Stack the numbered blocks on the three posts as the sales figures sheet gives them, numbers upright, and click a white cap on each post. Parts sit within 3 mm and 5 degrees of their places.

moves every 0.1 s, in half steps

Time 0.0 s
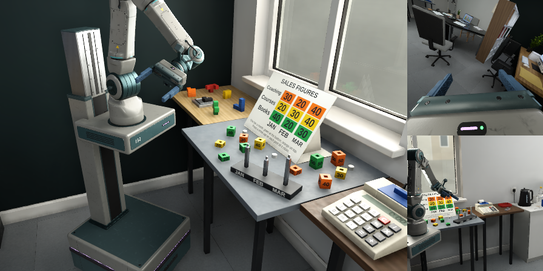C526 R454583509440531427422460547110e429503568

hold
B500500497
B500500488
B500500475
R499500498 B500500462
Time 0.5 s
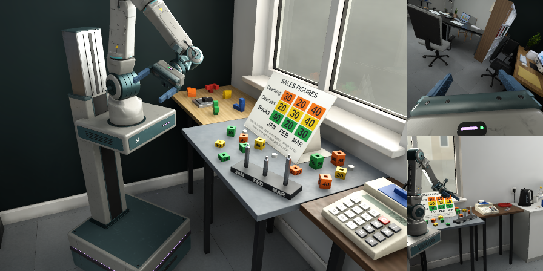C526 R451583507436531429424460551110e429503567

B501500451
B501500442
B501500433
R498500501 B500500427
B501500422
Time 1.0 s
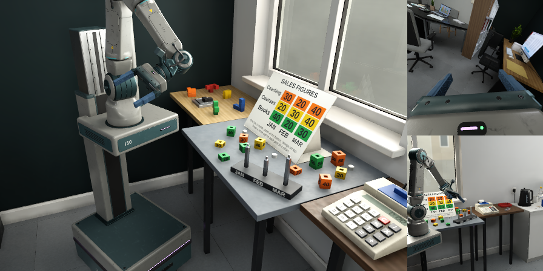C526 R433583498422531446437460567110e425503562

B501500419
R499500498 B501500418
B500500419
B501500422
B501500426
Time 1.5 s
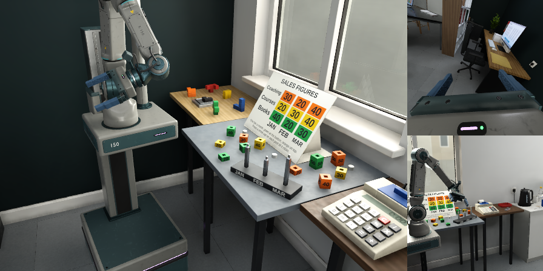C526 R408583492410531470459460582110e419503556

B501500433
B500500442
B500500453
B500500464
R502500499 B501500476
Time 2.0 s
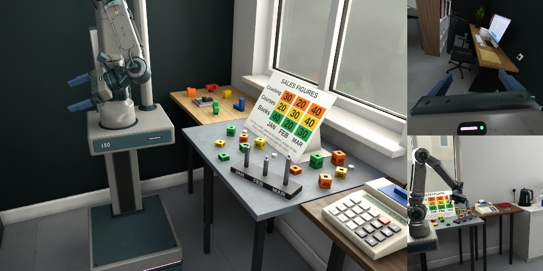C526 R392583493406531487474460588110e414503554

B501500488
B503500497
R503500501 B508500500
B516500500
B524500499
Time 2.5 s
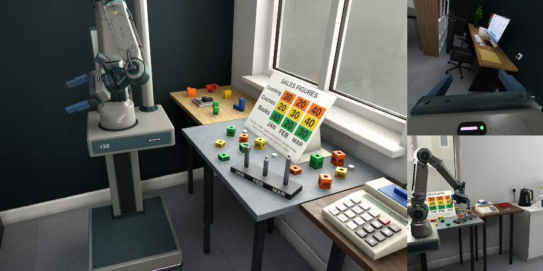C526 R392583490406531488475460588110e415503550

R499500498 B532500498
B539500498
B546500497
B553500496
B558500496
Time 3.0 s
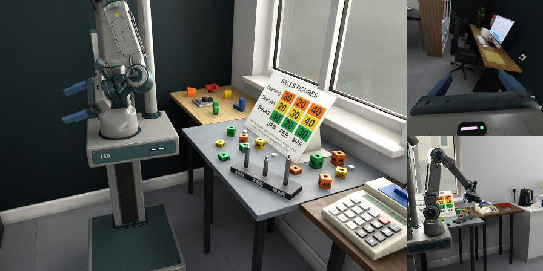C526 R398583470406531488476460589110e421503530

B563500496
B567500495
B570499495
B572499495
B574500496
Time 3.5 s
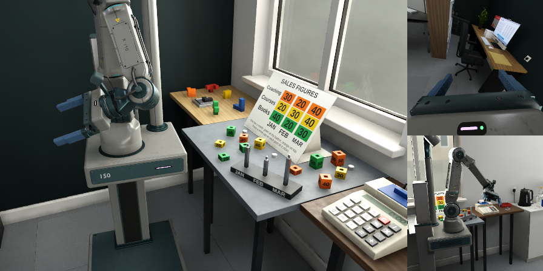C526 R407583433406531490478460589110e430503496

B575500498
B575500496
B573499495
B571499495
B569500496
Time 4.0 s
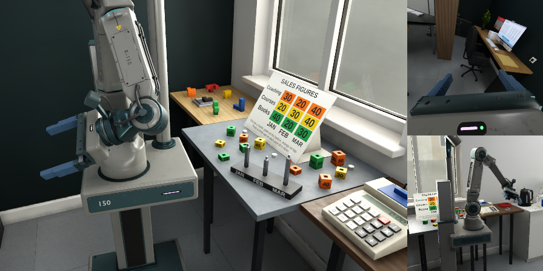C526 R416583396405531492479460589110e440503459

B566500498
B561500497
B555500496
B549500497
B543500497
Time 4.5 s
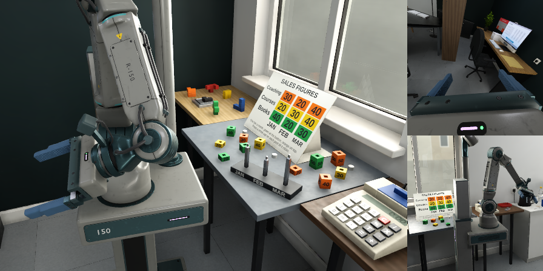C526 R422583370405531493480460589110e448503429

B537500497
B529500498
B521500499
B513500500
B506500501
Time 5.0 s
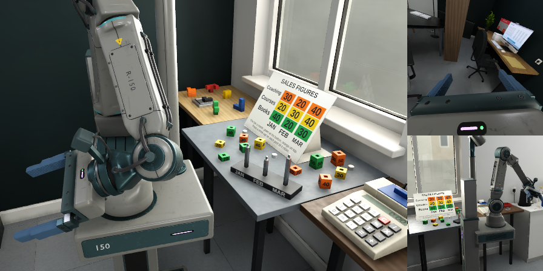C526 R425583356405531493481460590110e451503415

B502500505
B501500513
B503500524
B505500534
R502500499 B506500543
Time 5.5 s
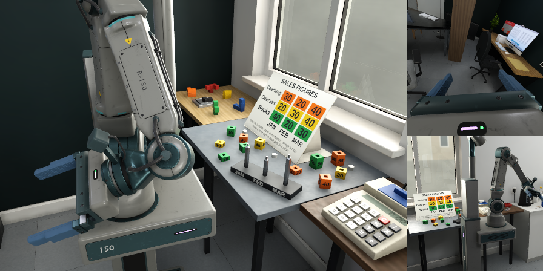C526 R432583354406531486474460588110e453503415

B507500551
B508500559
B509500566
B509501572
B510501577
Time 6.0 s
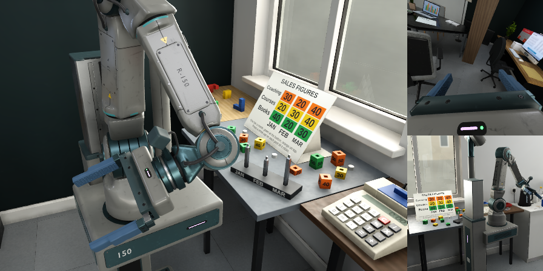C526 R452583350411531468457460581110e461503413

B511501580
R502500499 B511501583
B511501586
B512501587
B512501586
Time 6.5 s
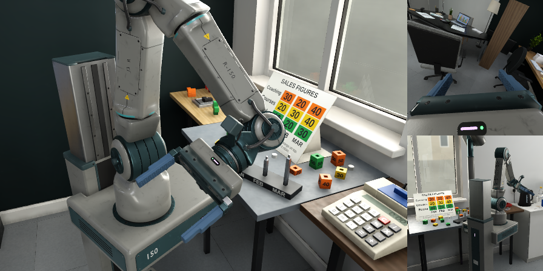C526 R484583352426531441433460563110e471503414

B512501584
B511501581
B510501577
B509501572
B509501566
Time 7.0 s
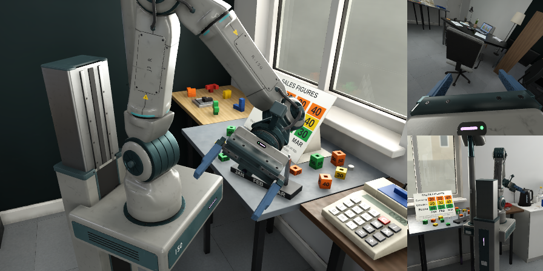C526 R508583361443531424419460544110e480503418

B508501559
B507501551
R497500499 B506501543
B505500534
B503500525
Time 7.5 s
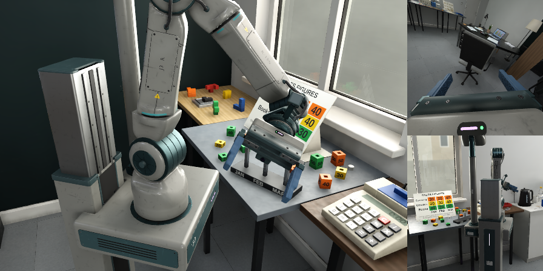C526 R523583370458531415413460528110e485503422

B502500515
hold
R499500498
hold
hold
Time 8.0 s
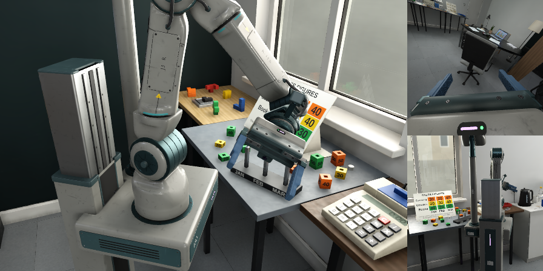C526 R525583371460531414412460526110e486503423

hold
hold
R503502501500498500500
R513508508505492503500
R532522521511482507500
R555536539518468511500
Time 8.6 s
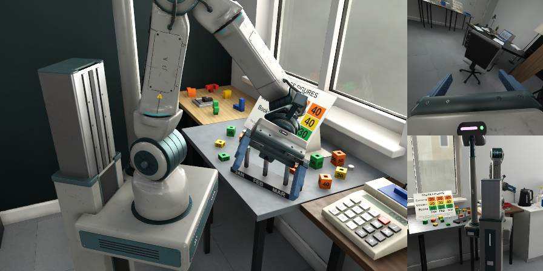C526 R529586374467534412412456516110e487504423

R575550562526456517500
R586564588532444521500
R592576615536430526500e533506498
R590584647540420531500e534508495
R579588678543410534500e535510499
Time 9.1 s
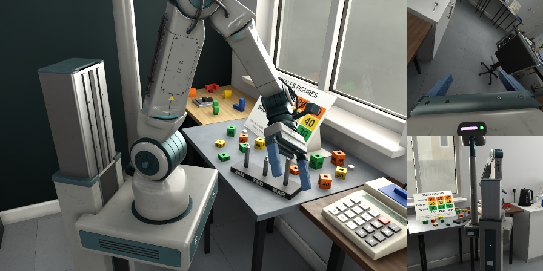C526 R552605403507558419434442453110e495505422

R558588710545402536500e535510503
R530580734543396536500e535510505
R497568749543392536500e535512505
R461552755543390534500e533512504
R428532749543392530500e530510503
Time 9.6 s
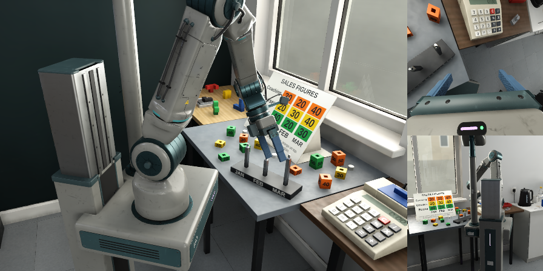C526 R553622465538588471523461411110e505509424

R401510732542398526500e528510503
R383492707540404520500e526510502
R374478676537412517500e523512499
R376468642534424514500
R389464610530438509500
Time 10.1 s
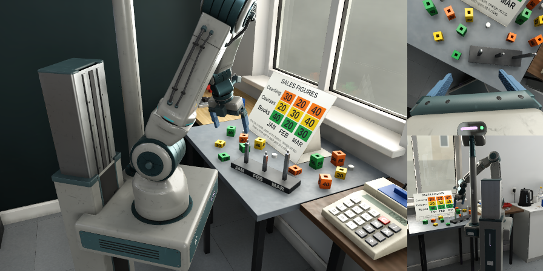C526 R526619509526594523582491444110e512512425

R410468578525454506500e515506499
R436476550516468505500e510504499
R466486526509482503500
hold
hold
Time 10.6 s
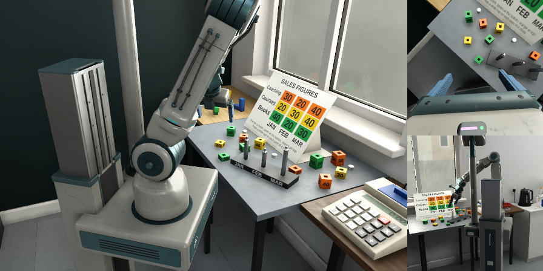C526 R511614521515591540594500466110e514513425

hold
R507510521
R513522546500500500460
R522534575500498500460
R527542590503498501460
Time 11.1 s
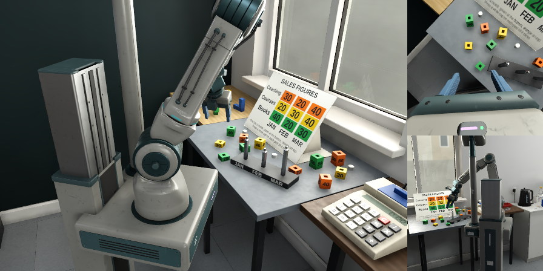C526 R515619532514591540594500467065e518515435

R530546598502498499478e558554595
R531548601504498499500e556562593
R529548602504498499500e548568589
R530550599504498499500
R529550600504498499500
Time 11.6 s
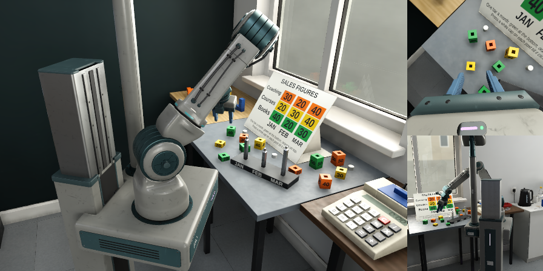C526 R523632558513590542595500469052e532532458

R529550600504498499500
R529550600504498499500
R530548598504498499500
R526542586504498499500
R521534571
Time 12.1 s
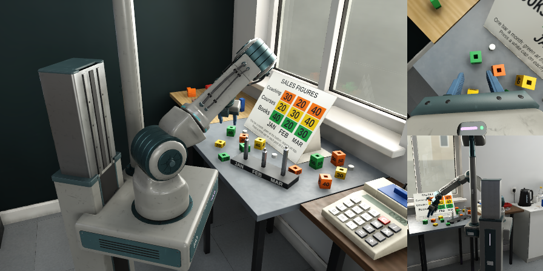C526 R529645582513589544596500471052e536552478

R516522549
R511514534502500499500
R507508521
R504504513
hold
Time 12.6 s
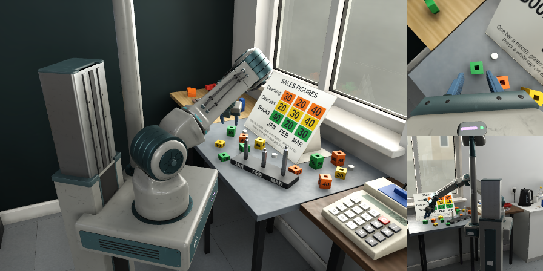C526 R531648590513589544596500471052e536559484

hold
R500500500
hold
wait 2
R506508500e508510498
R509520503e508518504
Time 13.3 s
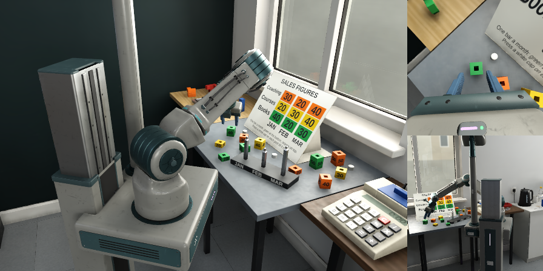C526 R532649590513588545596500471052e536560484

R512534511e504528513
R506542519e499536521
R507544521502502499500e497538522
R506540519
R503528516
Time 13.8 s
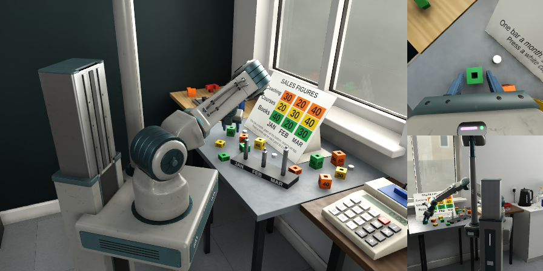C526 R534660594514588545595500470052e536569489

R503518510
R503510503
hold
hold
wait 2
R500500500500500500460
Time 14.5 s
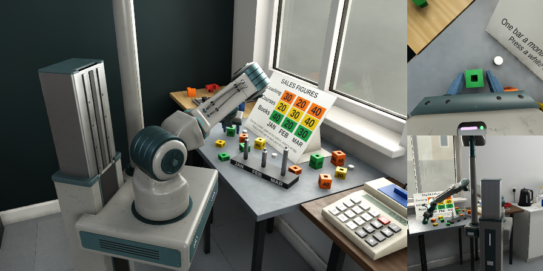C526 R534662595514588545595500470052e536571490

R500500500500500500460
R500500500500500500464
hold
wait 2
R499482492
R498466482
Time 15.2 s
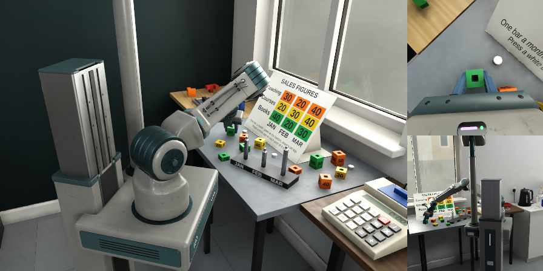C526 R534659594514588545595500470035e536570490

R504454461500506500500
R509454442498510501500
R513446424498514501500
R514440413500516500500e504418436
R514438409500518500500e498418431
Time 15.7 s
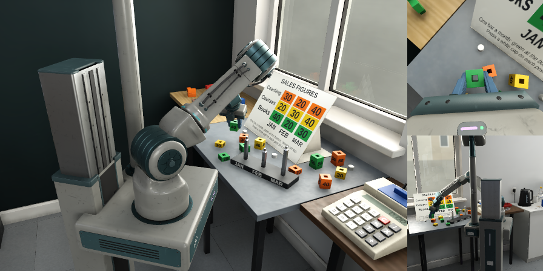C526 R537646577519588544592500460035e537553478

R514438409498520501500e490420430
R514438409498522501500e483422430
R514440407498522501500
R517446404498522501500
R516450402500522500500
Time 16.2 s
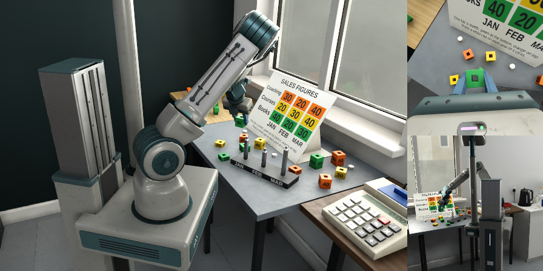C526 R541631553527588539582500443035e532532459

R516454400500520500500
R514460403498518501500
R512468416498514501500
R510476434500510500500
R506482454500508500500
